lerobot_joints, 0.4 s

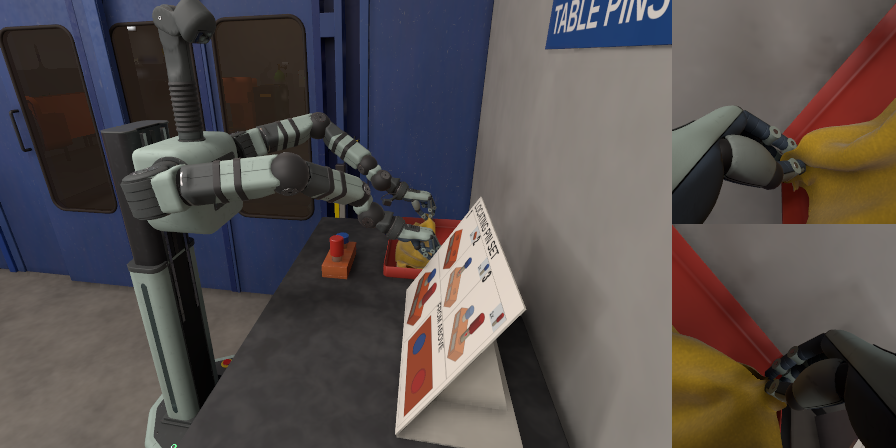R joints 100 -10 52 61 42 34 -16, 683 46 56, 43 0 -90, 90 1 43, 0, tips 13 35 104, 20 45 106, 4 44 106, -9 36 47. L joints 108 47 39 84 2 22 -57, 681 327 57, 43 -1 -90, -90 0 -43, 0, tips 13 -31 105, 20 -42 106, 2 -39 105, -8 -36 47. Torso joints 685. Base. Camera 633 -906 557, -20 90 -40, 98 21 -3
{"right_j1.pos": 100.1, "right_j2.pos": -9.7, "right_j3.pos": 51.7, "right_j4.pos": 61.3, "right_j5.pos": 42.3, "right_j6.pos": 33.9, "right_j7.pos": -16.0, "right_grip.pos": 0, "right_thumb_x.pos": 12.8, "right_thumb_y.pos": 35.1, "right_thumb_z.pos": 103.9, "right_index_x.pos": 20.4, "right_index_y.pos": 45.0, "right_index_z.pos": 105.6, "right_middle_x.pos": 3.6, "right_middle_y.pos": 44.0, "right_middle_z.pos": 105.6, "right_ring_x.pos": -8.5, "right_ring_y.pos": 35.9, "right_ring_z.pos": 47.0, "left_j1.pos": 107.8, "left_j2.pos": 47.2, "left_j3.pos": 38.8, "left_j4.pos": 84.0, "left_j5.pos": 2.3, "left_j6.pos": 22.4, "left_j7.pos": -57.0, "left_grip.pos": 0, "left_thumb_x.pos": 12.7, "left_thumb_y.pos": -31.1, "left_thumb_z.pos": 104.6, "left_index_x.pos": 19.7, "left_index_y.pos": -42.3, "left_index_z.pos": 105.6, "left_middle_x.pos": 2.0, "left_middle_y.pos": -39.3, "left_middle_z.pos": 104.9, "left_ring_x.pos": -8.4, "left_ring_y.pos": -36.1, "left_ring_z.pos": 47.0, "t1.pos": 684.6, "forward.pos": 0.0, "left.pos": 0.0, "turn_left.pos": 0.0}

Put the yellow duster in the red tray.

{"right_j1.pos": 93.6, "right_j2.pos": -13.4, "right_j3.pos": 47.6, "right_j4.pos": 47.0, "right_j5.pos": 35.5, "right_j6.pos": 28.6, "right_j7.pos": -21.7, "right_grip.pos": 0, "right_thumb_x.pos": 14.8, "right_thumb_y.pos": 50.4, "right_thumb_z.pos": 97.3, "right_index_x.pos": 17.8, "right_index_y.pos": 35.3, "right_index_z.pos": 101.6, "right_middle_x.pos": 4.1, "right_middle_y.pos": 35.4, "right_middle_z.pos": 101.1, "right_ring_x.pos": -8.5, "right_ring_y.pos": 35.2, "right_ring_z.pos": 47.2, "left_j1.pos": 100.8, "left_j2.pos": 41.3, "left_j3.pos": 39.7, "left_j4.pos": 72.8, "left_j5.pos": -0.8, "left_j6.pos": 18.9, "left_j7.pos": -54.9, "left_grip.pos": 0, "left_thumb_x.pos": 14.0, "left_thumb_y.pos": -49.2, "left_thumb_z.pos": 97.4, "left_index_x.pos": 16.3, "left_index_y.pos": -30.8, "left_index_z.pos": 101.2, "left_middle_x.pos": 3.9, "left_middle_y.pos": -32.1, "left_middle_z.pos": 100.7, "left_ring_x.pos": -8.4, "left_ring_y.pos": -36.1, "left_ring_z.pos": 47.0, "t1.pos": 684.7, "forward.pos": -0.2, "left.pos": 0.0, "turn_left.pos": 0.0}
